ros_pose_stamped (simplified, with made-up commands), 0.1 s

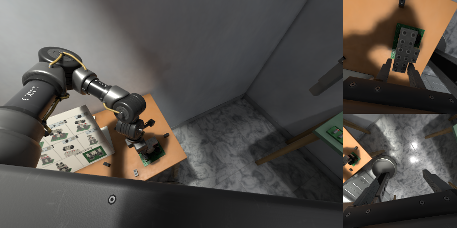R 371 -350 522, 0 0 -100, 18 -98 0, 110. L 331 174 108, 0 0 -100, -79 -61 0, 40. Camera 120 7 738, 55 6 -83, 10 -99 0
right_pose: {position: {x: 0.3706, y: -0.3503, z: 0.5215}, orientation: {x: 0.996, y: 0.089, z: 0.002, w: 0.000}}
right_gripper: {position: 0.1100}
left_pose: {position: {x: 0.3309, y: 0.1739, z: 0.1082}, orientation: {x: -0.896, y: 0.443, z: 0.000, w: 0.001}}
left_gripper: {position: 0.0405}

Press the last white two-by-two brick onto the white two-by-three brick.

right_pose: {position: {x: 0.3706, y: -0.3504, z: 0.5213}, orientation: {x: 0.996, y: 0.088, z: 0.002, w: 0.000}}
left_pose: {position: {x: 0.3310, y: 0.1739, z: 0.1244}, orientation: {x: -0.897, y: 0.442, z: 0.000, w: 0.000}}
